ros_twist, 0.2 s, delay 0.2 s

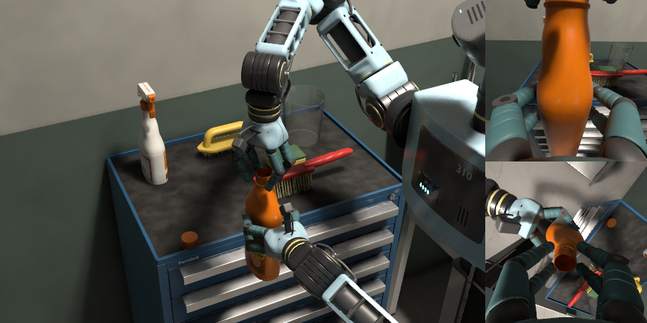R 389 -209 264, 0 0 -100, 52 -85 0, 31, tips 19 -24 131, 19 23 131, -19 23 131, -19 -23 131. L 387 -208 148, 0 -98 -21, -100 0 0, 51, tips 18 32 130, 19 -35 131, -19 -37 131, -19 32 130. Camera 814 655 962, -33 -75 -57, -91 41 -1

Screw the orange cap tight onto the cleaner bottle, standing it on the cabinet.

right_twist: {linear: {x: 0.001, y: -0.003, z: 0.089}, angular: {x: -0.01, y: -0.04, z: 0.04}}
right_gripper: {position: 0.051}
right_thumb: {thumb_x: 0.000, thumb_y: -0.041, thumb_z: 0.001}
right_index: {index_x: 0.000, index_y: 0.037, index_z: 0.001}
right_middle: {middle_x: 0.000, middle_y: 0.042, middle_z: 0.001}
right_ring: {ring_x: 0.000, ring_y: -0.042, ring_z: 0.001}
left_twist: {linear: {x: 0.000, y: 0.000, z: 0.000}, angular: {x: 0.00, y: 0.00, z: 0.00}}
left_gripper: {position: 0.037}
left_thumb: {thumb_x: 0.000, thumb_y: 0.000, thumb_z: 0.000}
left_index: {index_x: 0.000, index_y: 0.000, index_z: 0.000}
left_middle: {middle_x: 0.000, middle_y: 0.000, middle_z: 0.000}
left_ring: {ring_x: 0.000, ring_y: 0.000, ring_z: 0.000}
